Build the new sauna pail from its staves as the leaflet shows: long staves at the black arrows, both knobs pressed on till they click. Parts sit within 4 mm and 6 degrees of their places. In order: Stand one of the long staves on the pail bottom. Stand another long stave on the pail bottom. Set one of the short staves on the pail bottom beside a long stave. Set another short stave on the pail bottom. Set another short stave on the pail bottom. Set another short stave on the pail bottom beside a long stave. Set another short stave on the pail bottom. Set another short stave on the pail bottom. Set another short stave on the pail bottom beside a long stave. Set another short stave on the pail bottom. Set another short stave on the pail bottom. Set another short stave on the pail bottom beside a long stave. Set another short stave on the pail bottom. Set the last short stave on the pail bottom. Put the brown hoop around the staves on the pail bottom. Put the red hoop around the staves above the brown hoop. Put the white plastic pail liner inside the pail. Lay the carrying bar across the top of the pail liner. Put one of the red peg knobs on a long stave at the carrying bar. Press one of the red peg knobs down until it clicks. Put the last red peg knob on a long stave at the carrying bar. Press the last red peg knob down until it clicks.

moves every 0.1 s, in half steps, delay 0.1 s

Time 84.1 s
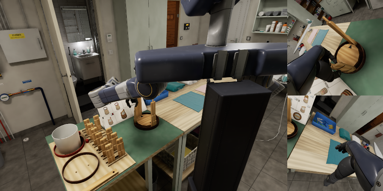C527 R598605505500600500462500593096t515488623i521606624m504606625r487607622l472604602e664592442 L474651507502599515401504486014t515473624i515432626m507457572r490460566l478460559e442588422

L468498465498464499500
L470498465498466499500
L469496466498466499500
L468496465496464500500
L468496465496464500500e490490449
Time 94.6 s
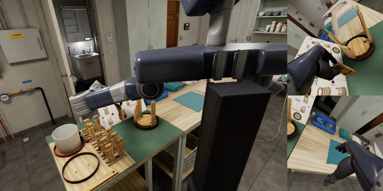C527 R598605505500600500462500593096t515488623i521606624m504606625r487607622l472604602e664592442 L452642495510599511434515426002t516466624i517444626m507455563r490457556l478458551e433581396

L545498488501522498500e501500510
L546498487502522497500e502506511
L546498487502522497500
L542498489501522498500
L543504492501524498500
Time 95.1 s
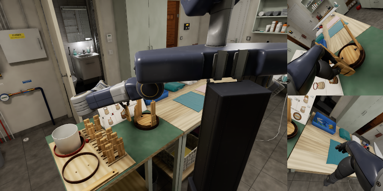C527 R598605505500600500462500593096t515488623i521606624m504606625r487607622l472604602e664592442 L465642492514598510420517442002t516466624i516444626m507455563r490457556l478458551e434582398

L541518502501522498500
L532532513501518498500
L518540521501512498500e514518545
L504538524500506500500
L499522513500502500500
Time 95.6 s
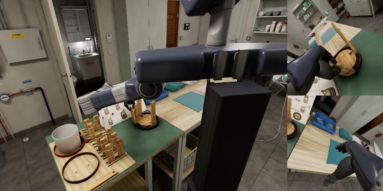C527 R598605506500600500462500593096t515488623i521606624m504606625r487607622l472604602e664592442 L473650495517598508412519456002t516466624i516444626m507455563r490457556l478458551e437587407

hold
hold
L502498497
hold
L508498503503500499500
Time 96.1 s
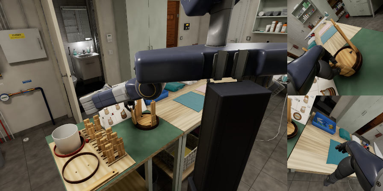C527 R598605505500600500462500593096t515488623i521606624m504606625r487607622l472604602e664592442 L472652496517598509412519457002t516466624i516444626m507455563r490457556l478458551e438588409

L514498509507500497500
L517500511
L515502510
L508504505
L504506500
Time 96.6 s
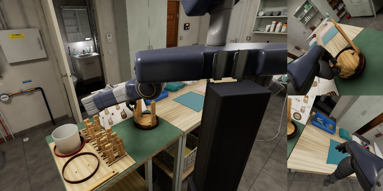C527 R598605505500600500462500593096t515488623i521606624m504606625r487607622l472604602e664592442 L476652499518598511412521457002t516466624i516444626m507455563r490457556l478458551e439590410

L501504498t500492497
L498504499
L495502497
L492500495
L490500494
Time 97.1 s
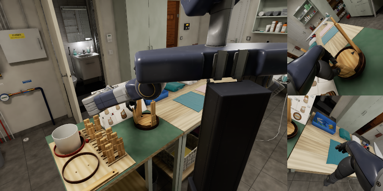C527 R598605505500600500462500593096t515488623i521606624m504606625r487607622l472604602e664592442 L475654499518598511412521457002t516466624i516444626m507455563r490457556l478458551e439591411

L493502493
L502502497498500503500
L511502502496502507500
L519502507494502513500e497478527
L524502511492500516500e497470531
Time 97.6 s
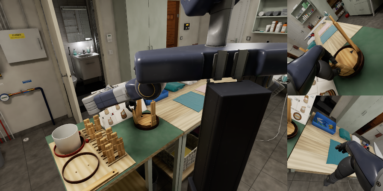C527 R598605505500600500462500593096t515488623i521606624m504606625r487607622l472604602e664592442 L475655499515598509411517457002t516466624i516444626m507455563r490457556l478458551e439591412

L527504513491500518500e501468536
L527504510493500519500e504474535
L516502505e503484521
Le502496508
hold
